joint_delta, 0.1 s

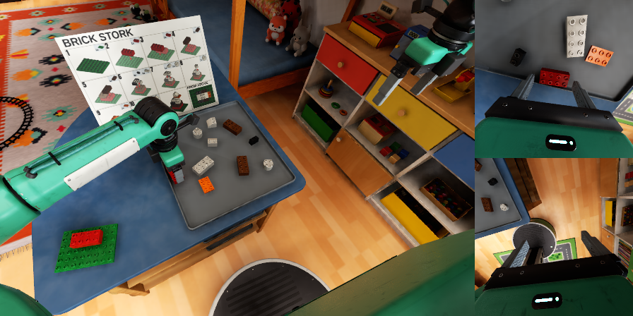R joints 105 70 -74 124 -69 111 -121, 422 -331 306, 0 0 -100, 0 -100 0, 110. L joints 80 44 -89 106 81 -86 -16, 566 194 46, 1 -1 -100, -98 -20 -1, 80. Torso joints 473. Base. Camera 199 184 607, 49 -27 -83, -37 -92 8

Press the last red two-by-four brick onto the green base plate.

L489500496497489511499500 B500500500
